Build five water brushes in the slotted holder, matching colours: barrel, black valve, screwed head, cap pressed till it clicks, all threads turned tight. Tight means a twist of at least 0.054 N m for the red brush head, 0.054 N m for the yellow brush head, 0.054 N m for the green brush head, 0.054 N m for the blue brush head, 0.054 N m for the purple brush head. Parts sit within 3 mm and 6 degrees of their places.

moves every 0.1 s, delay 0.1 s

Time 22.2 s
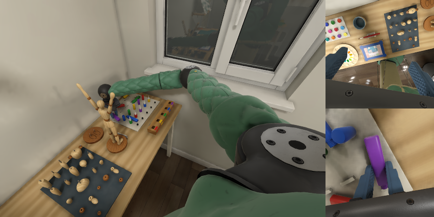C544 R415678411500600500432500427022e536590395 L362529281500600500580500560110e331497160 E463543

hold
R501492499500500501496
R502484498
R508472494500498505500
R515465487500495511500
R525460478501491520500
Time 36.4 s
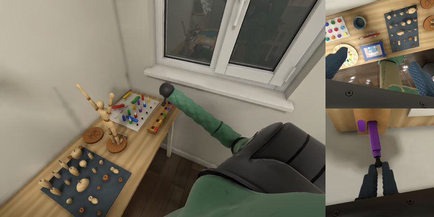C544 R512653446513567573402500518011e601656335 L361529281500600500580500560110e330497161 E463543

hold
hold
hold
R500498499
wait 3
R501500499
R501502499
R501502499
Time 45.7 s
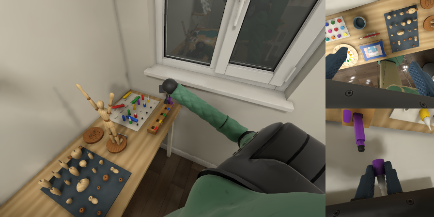C544 R507648446494567574400500492019e612647337 L361529281500600500580500560110e330497161 E463543

R511509500e503502495
R504508500e499502498
R501507499e496503499
R500506499e496503499
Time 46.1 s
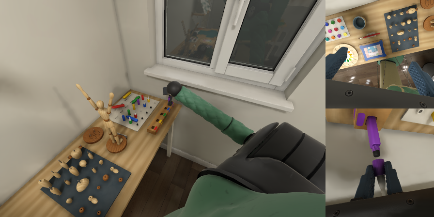C544 R511652446494567574400500492019e614648335 L361529281500600500580500560110e329497161 E463543

R500506498e496503499
R501503498e496502501
R501502499e496502501
Re495502502
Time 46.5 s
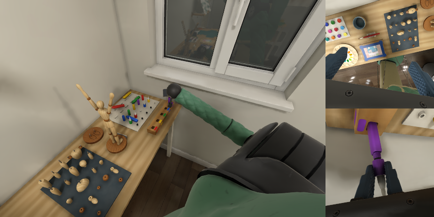C544 R511654446494567574400500492019e614648334 L361529281500600500580500560110e329497161 E463543

R500499499
hold
hold
R501500499
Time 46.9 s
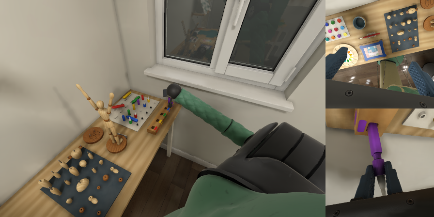C544 R511655446494567574400500492019e614648334 L361529281500600500580500560110e329497161 E463543

R501501499
R501502500
R500503500
R500502499
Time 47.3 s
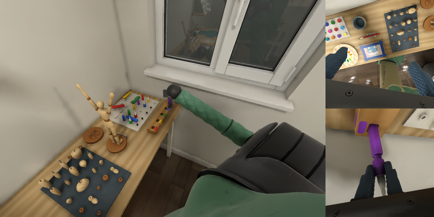C544 R511656447494567574400500492019e614649334 L361529281500600500580500560110e329497161 E463543

hold
hold
R501499499500510500500
R502499500499521500500
R502500500500534499500e439531509
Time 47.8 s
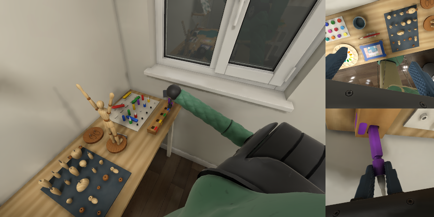C544 R511656446500567575400500500019e608652335 L361529281500600500580500560110e329497161 E463543

R503499499500542499500
R501499498501539499500
R501499498500531500510
R502499498500517500506
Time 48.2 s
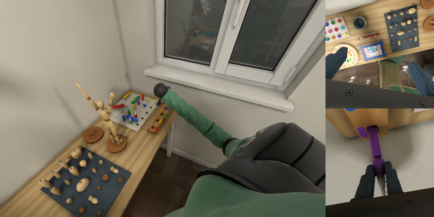C544 R512656446537567565413500549019e585661339 L361529282500600500580500560110e330497161 E463543

R503499499500507500500
R503498499
hold
R501499500503497499500
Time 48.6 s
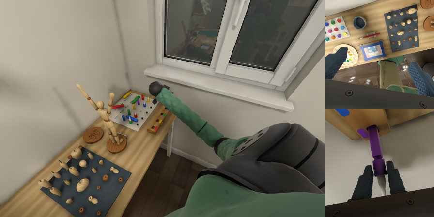C544 R513656446543567561418501558025e582662339 L362529281500600500580500560110e330497161 E463543

R500499501506494498500
R501499501511490495500e520497493
R500497501515486493500
R501498500517484492500
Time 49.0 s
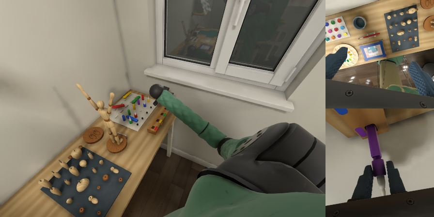C544 R513656446540557572413499549025e592660336 L361529281500600500580500560110e330497161 E463543

R501497500517485492500
R501498500514488493500
R501498500509492495500
R505499498504496498500
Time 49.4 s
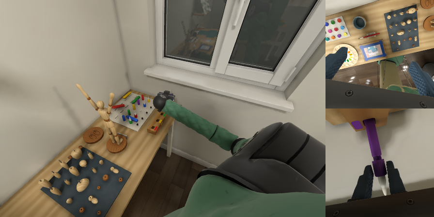C544 R512655447529536588405500532025e604655334 L361529281500600500580500560110e329497161 E463543

R510500497
R511500502
R508500509
R509500518
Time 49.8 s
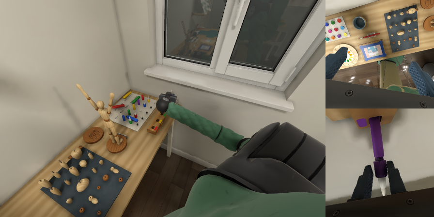C544 R515656447527534590404500529026e608653334 L361529281500600500580500560110e330497161 E463543

R510500523
R510499522
R506499516500501500500
R494499512
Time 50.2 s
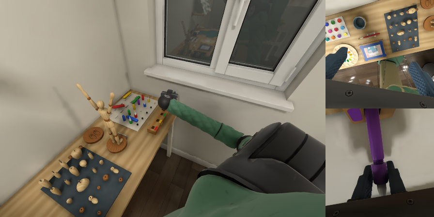C544 R518656455528534590404500529026e607652337 L361529281500600500580500560110e330497161 E463543

R482498508
R483498500
R489499491
R494499481
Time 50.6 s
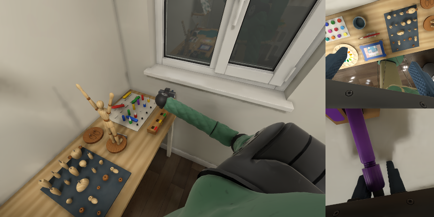C544 R512656457528534590405500530026e601654338 L361529281500600500580500560110e330497161 E463543

R493499475
R493499477e494509491
R496499482
R507499487
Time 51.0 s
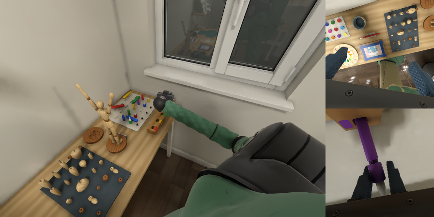C544 R510656449528534590405500530026e601656335 L361529281500600500580500560110e329497161 E463543

R518499490
R519499499
R513499508
R509499518
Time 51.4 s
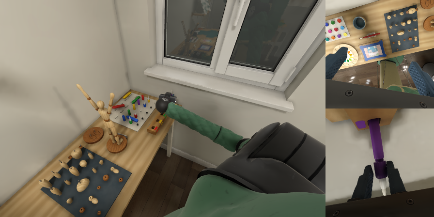C544 R515656447528534590404500530026e607654333 L361529281500600500580500560110e330497161 E463543

R510499523
R509500521
R506499516
R494499512
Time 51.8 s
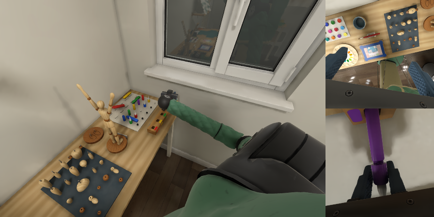C544 R518657455528534590405500530026e607652336 L361529281500600500580500560110e330497161 E463543

R483498509
R482499500
R489499490
R493499480
